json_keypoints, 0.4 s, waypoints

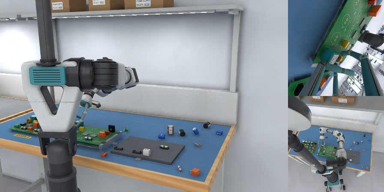R 432 77 48, -72 22 -65, -62 22 76, 60, tips 0 53 154, 25 13 202, -24 12 201. Base. Camera -1045 -452 599, 97 9 -25, 8 -100 -2
{"arm": {"points": [518.5, 51.2, 127.0, 456.2, 68.4, 18.4, 407.0, 85.6, 78.5], "thumb": [0.0, 53.3, 154.0], "index": [25.5, 12.6, 201.9], "middle": [-24.0, 11.8, 200.5]}, "base": [0.0, 0.0, 0.000]}

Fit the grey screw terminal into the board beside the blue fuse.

{"arm": {"points": [516.4, 38.4, 146.0, 453.7, 55.8, 37.9, 405.4, 72.7, 96.9], "thumb": [0.0, 53.3, 153.9], "index": [22.9, 12.9, 199.6], "middle": [-23.5, 13.2, 199.6]}, "base": [0.1, 0.8, 0.000]}
